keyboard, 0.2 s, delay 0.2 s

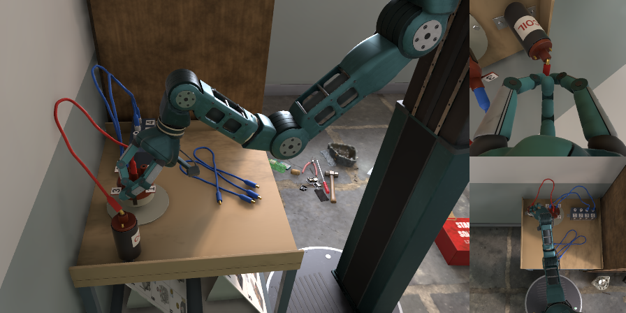R -199 543 564, -58 59 -57, -20 -77 -60, 7, tips 0 -12 152, 9 5 153, 12 -7 130. Base. Camera 705, 3 62 79, 100 -5 0

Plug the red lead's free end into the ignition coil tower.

> w1 k1 l1 x1
